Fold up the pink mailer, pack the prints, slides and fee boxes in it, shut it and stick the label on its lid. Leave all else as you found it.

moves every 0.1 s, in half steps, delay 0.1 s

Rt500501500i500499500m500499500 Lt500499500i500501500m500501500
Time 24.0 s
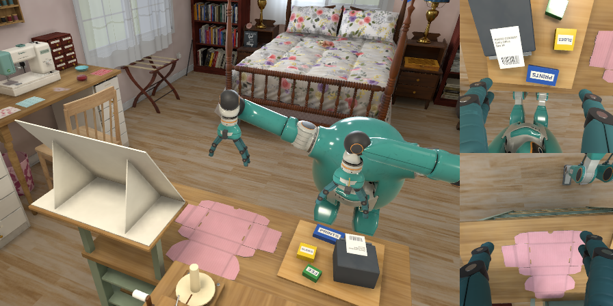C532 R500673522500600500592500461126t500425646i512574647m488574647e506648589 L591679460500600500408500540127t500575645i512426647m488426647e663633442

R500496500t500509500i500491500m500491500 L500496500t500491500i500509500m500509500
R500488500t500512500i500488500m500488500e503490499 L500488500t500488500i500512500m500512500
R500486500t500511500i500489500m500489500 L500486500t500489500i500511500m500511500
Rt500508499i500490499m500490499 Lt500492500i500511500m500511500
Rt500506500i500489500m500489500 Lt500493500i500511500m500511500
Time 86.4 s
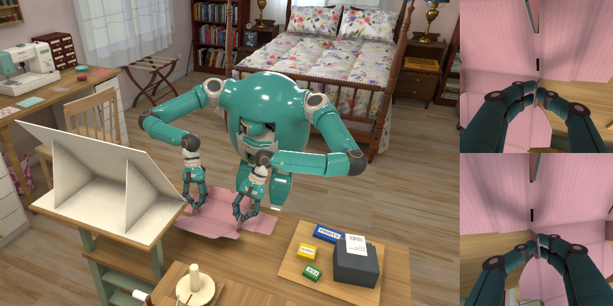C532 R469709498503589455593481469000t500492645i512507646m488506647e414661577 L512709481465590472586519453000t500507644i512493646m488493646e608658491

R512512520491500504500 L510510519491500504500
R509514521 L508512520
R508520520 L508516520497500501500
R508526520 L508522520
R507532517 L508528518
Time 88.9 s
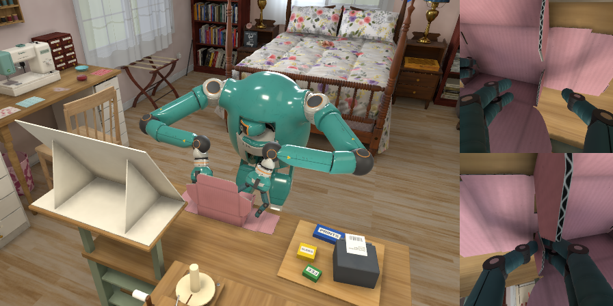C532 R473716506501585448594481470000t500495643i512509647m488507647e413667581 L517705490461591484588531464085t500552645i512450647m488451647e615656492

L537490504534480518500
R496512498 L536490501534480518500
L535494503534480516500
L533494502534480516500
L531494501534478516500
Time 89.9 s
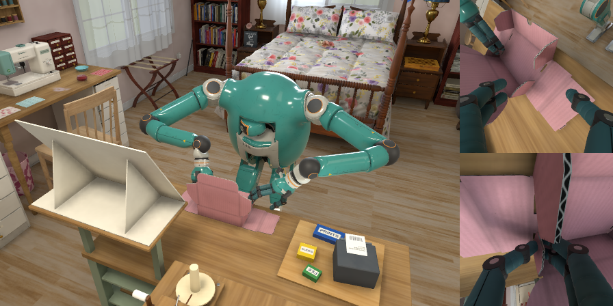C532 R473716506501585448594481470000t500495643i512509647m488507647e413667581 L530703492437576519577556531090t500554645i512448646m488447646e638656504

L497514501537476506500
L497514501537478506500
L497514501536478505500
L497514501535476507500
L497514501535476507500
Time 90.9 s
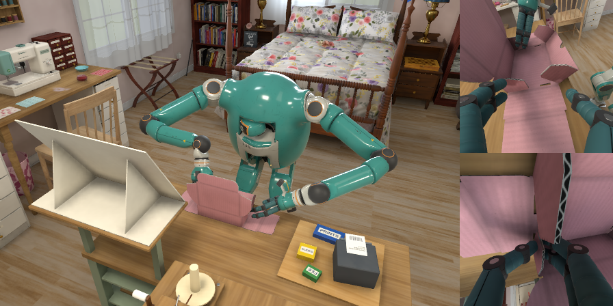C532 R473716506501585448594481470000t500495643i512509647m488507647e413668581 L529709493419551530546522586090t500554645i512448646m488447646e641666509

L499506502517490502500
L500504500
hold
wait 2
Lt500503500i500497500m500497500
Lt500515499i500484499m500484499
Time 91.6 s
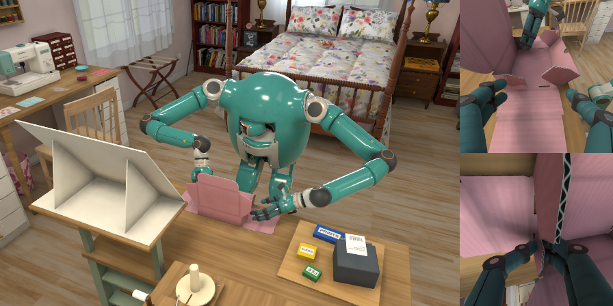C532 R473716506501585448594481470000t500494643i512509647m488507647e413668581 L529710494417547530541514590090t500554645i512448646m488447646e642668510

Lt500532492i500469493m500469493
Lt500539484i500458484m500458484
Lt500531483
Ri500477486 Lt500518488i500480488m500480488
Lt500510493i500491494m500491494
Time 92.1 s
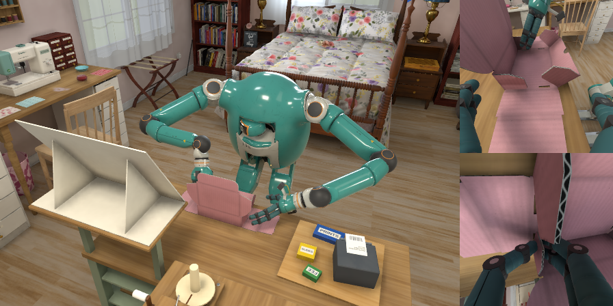C532 R473716506501585448594481470000t500494643i512509647m488507647e413668581 L529710494417547531541514590127t500592634i512404633m488404633e642668510

Lt500508494
Lt500503497
L496502500500498500500t500501498
L489504503
L479510509
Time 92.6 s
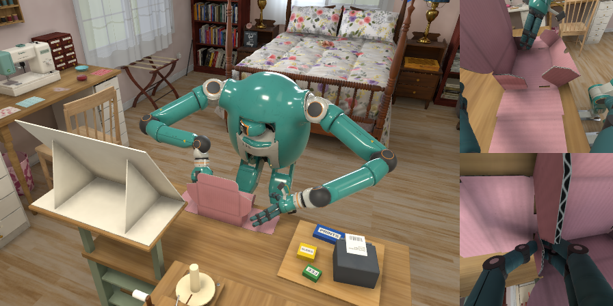C532 R473716506500585448594481470000t500494643i512508647m488507647e413668581 L528710494417547530540514591127t500601626i512398629m488397629e642669510

L467516514
L459516517
L458516519500498500500
Ri500476485 L462512516
L467508514
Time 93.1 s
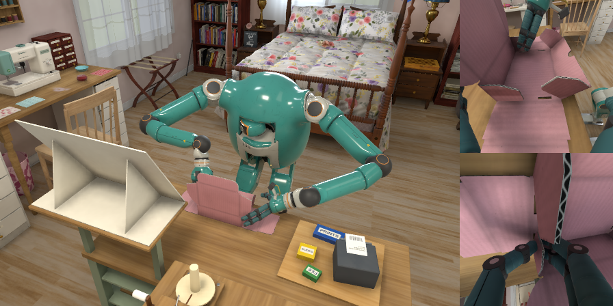C532 R473716506500585448594481470000t500494643i512508647m488507647e413668581 L520713498417547529540514591127t500601626i512398629m488397629e637672508

L474504511
L480502508
L489502503
hold
L496502503
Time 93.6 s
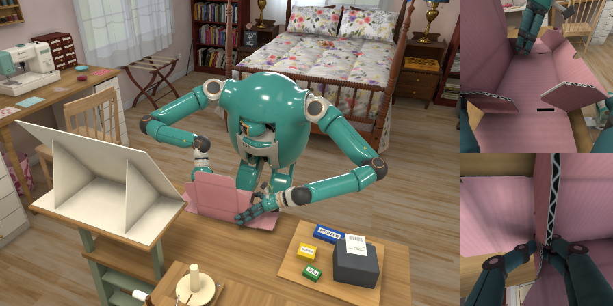C532 R473716506500585448594481470000t500494644i512508647m488506646e413668581 L514714500416546528538514591127t500601626i512396627m488397629e633674507

hold
Li500503502
Lt500492508i500502502m500510506
L499500502t500488511i500501501m500514509
L499496502500504496500t500488510m500512507
L500492500501502494500t500486510m500510506
L503492499501502494500t500486509m500496497
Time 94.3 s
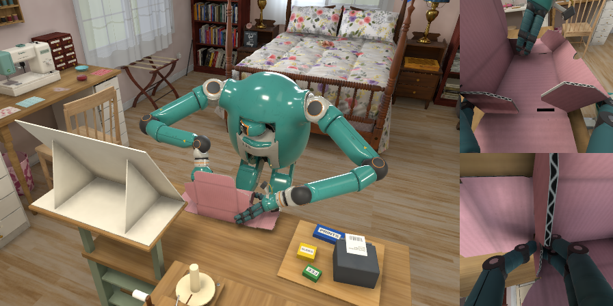C532 R473716506500585448594481470000t500494644i512508647m488506646e413668581 L514714501416547528538514591127t500592635i512396627m488408636e633673506

L504492497501502494500t500488508
L504494493501502494500t500489505
L503496490503502495500t500498501i500502502m500505503
L499498488506500497500t500501499i500504503m500508505
L499500488508500498500t500502499m500508505
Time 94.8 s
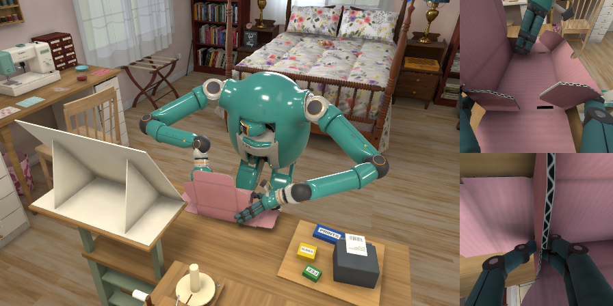C532 R473716506500585448593481470000t500493644i512508646m488506646e413668581 L515712500419551530540510591127t500576645i512398629m488406634e633670505

L498502490508500498500t500499500i500503502m500507504
L498504490506498497500t500497501i500502501e492494494
L498504490506498497500t500496502i500502502m500505503
L497504489509500496500t500495502i500502502m500504502
L495504493508500498500t500495502i500503502m500504502
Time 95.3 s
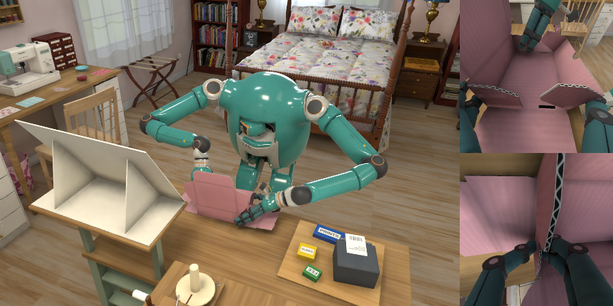C532 R473716506500585448594481470000t500493644i512508646m488506646e413667581 L515712497420551533540503592127t500577644i512403632m488416640e631670503

L497502494505498498500t500494502i500503502m500504502
L497502496504498497500t500494502
L496502498t500494502i500502501m500504501
R498512499 L496502498t500494503m500504502
Lt500494503i500503502m500505502
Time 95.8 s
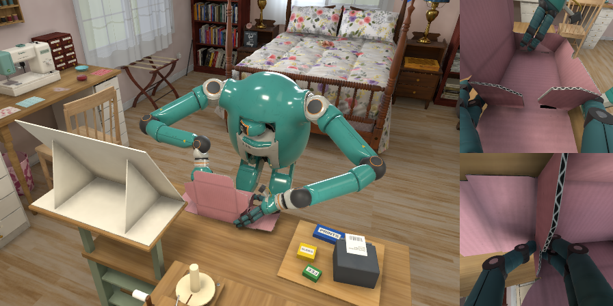C532 R473717506500585448594482470000t500493644i512508646m488506646e413668581 L515713496421551535540498592127t500573645i512406635m488419642e629671503

Lt500493503i500503502
Lt500491503i500504503m500506503
Lt500491503i500504502m500507503
Lt500488504i500508503m500511505
Lt500488503i500508503m500512505
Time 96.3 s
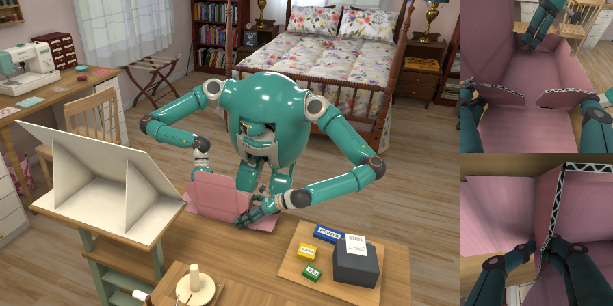C532 R473717506500585448594482470000t500493644i512508646m488506646e413668581 L515713496422551535540497592127t500569647i512411638m488422643e629671503

Lt500485503i500511504m500516507
Lt500486502i500509503m500517506
Lt500488502i500507503m500518506
Lt500481498i500514506m500527506
Lt500479498i500513506m500528506
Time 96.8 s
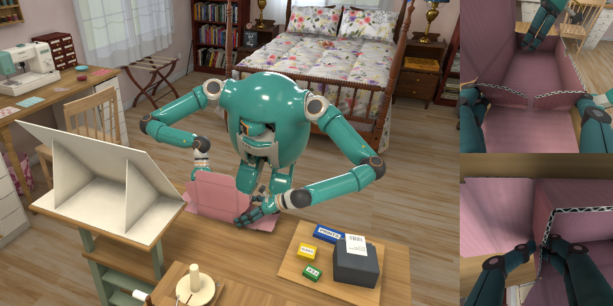C532 R473717506500586448594482470000t500493644i512508646m488506646e413668581 L515713496421551535539497592119t500560649i512424643m488426645e629670503

Lt500479498i500513505m500528505
Lt500478499
Rt500514494m500481490 Li500510504m500526505
R500500500500500500500 Lt500477500
hold
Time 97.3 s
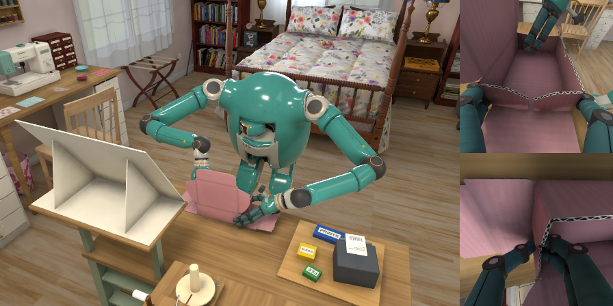C532 R473717506500586448594481470000t500493645i512508646m488506646e413668581 L514713496421551533538498593116t500560646i512427645m488428645e630670503

hold
hold
R500500500500500500500
hold
hold
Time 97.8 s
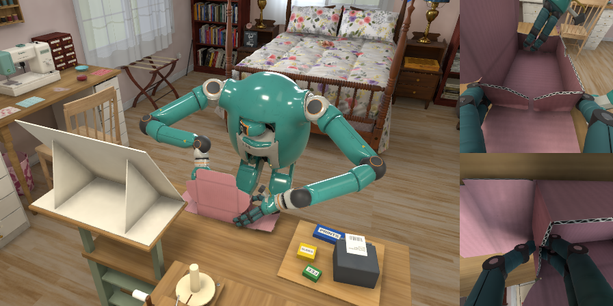C532 R473717506500585448594482470000t500492645i512507646m488505646e413668582 L514713496421551534538498592116t500560646i512427645m488428645e630670503

hold
Rt500510496i500483491m500486494 Li500511504m500524505
R497504496503500499500t500503499i500495498m500496499
R497508494505500498500t500499500i500501500m500501500
Rt500498500i500502500m500502500
Rt500497500i500504500m500503499
Rt500496500i500505501m500505500
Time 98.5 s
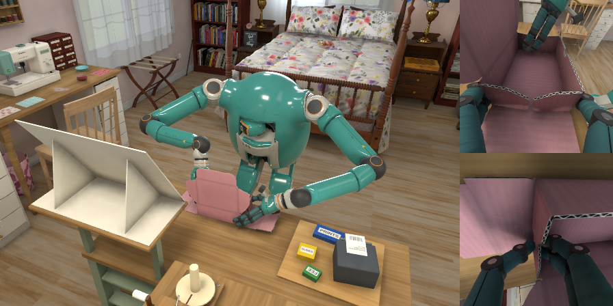C532 R473717506500586449593481469001t500490645i512508646m488508647e413668581 L514713496421551534538498592116t500559646i512427645m488428645e630671503

Rt500486500i500516501m500514500
Rt500485500i500520501m500516500
Ri500522501
Rt500490501i500509500
Rt500491501i500500501
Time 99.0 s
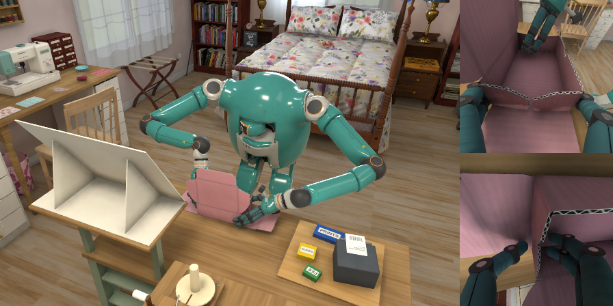C532 R473717506501586449593481470030t500478644i512529646m488523646e413668581 L514713496421551534538498592116t500559646i512427645m488428645e630671503

R497506501t500491502i500496500
Rt500491502i500496500
hold
Rt500492503
R497502501503500499500t500492503 Lt500477501m500523505
R496496500508500498500t500492503
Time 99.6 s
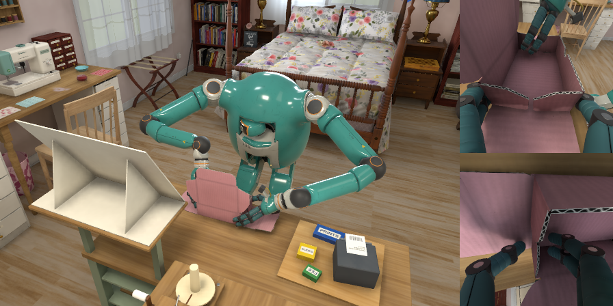C532 R473717506501586449593481470033t500475645i512526646m488525646e413667581 L514713496421551534538498592116t500559646i512427645m488428645e630671503

R494482499517502493500t500493502
R496466500522502489500
R492454502524498485500t500503499
R483454511526498480500t500506498
R468462526522496476500
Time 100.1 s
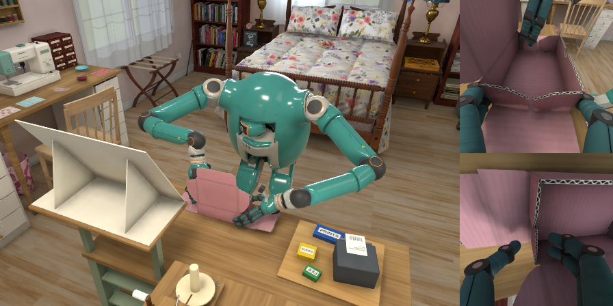C532 R472710506507593463592479466040t500468647i512525646m488525646e413662578 L514713496421551535539498592116t500560647i512427645m488428645e629671503

R456472540516496470500
R443486547511496467500
R437500546507496465500t500501500 Lt500476501i500510504m500521505
R434514539503496465500
R436526534499498468500
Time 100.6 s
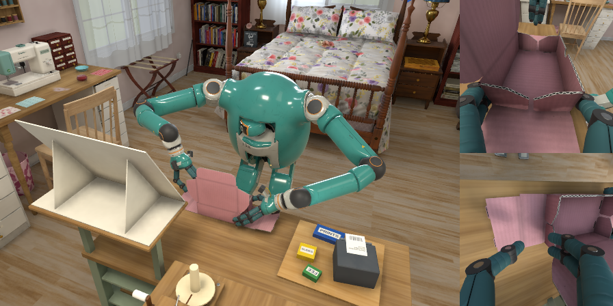C532 R460704517535591477584459465035t500473645i512525646m488525646e405656596 L514713496421551535539498592116t500560647i512427645m488428645e629671503

R450536525499500477500
R467540514500500484500
R486534506
R499526502e501506503
R502514501
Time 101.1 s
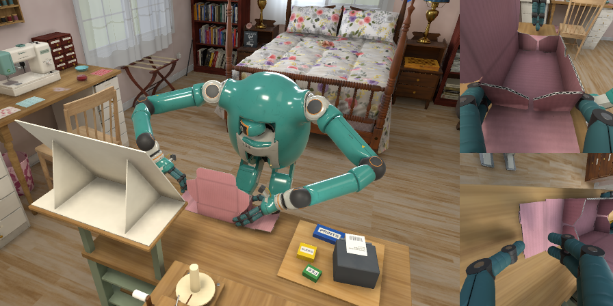C532 R449713523553582477574442466034t500474645i512525646m488525646e403659609 L514713496421551535539498592116t500560647i512427645m488428645e629671503

hold
hold
hold
L500502500500500500500
L500506500501500503500
R502500501 L503510499502500505500t500475500i500510503m500520504
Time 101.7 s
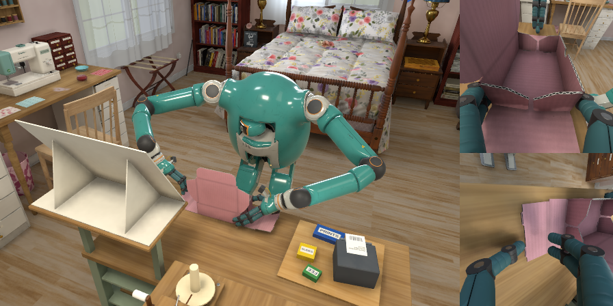C532 R449714523552582477575443466034t500474645i512525646m488525646e403659609 L514713496421551535539498592116t500560647i512427645m488428645e629671503

R503502504 L503512499503500506500
L503510499504500509500
R501500503500502500500 L503508499506500510500
R503500504 L503506499506500510500
R502500505 L503502499505500512500
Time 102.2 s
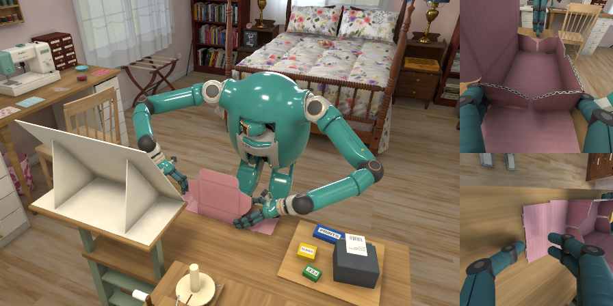C532 R450714524552582476574443465034t500474645i512525646m488525646e403659610 L515715496418543537540497592115t500559647i512427645m488427645e630677506

R500502504 L503500499505500512500
R503502504 L503500499505500512500
R506500501500502500500 L501500498504500509500
R510500498
R517500493 L500500500501500503500
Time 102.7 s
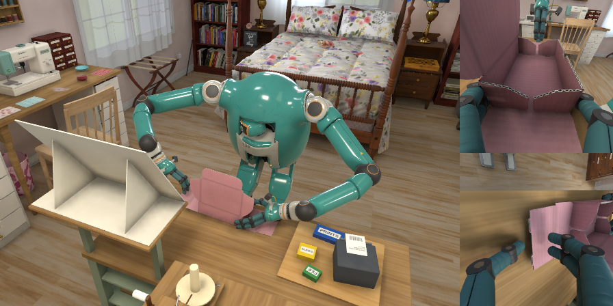C532 R450715525552582476574443465034t500474645i512525646m488525646e403659611 L515715495414533538540497592115t500559647i512427645m488427645e630682509

R529496488
R535486485 L500502500501500498500
R538474484499500497500 L500500500498500495500
R539460482498500495500 L497500501496500491500
R539450482498500495500 L496502503495500488500
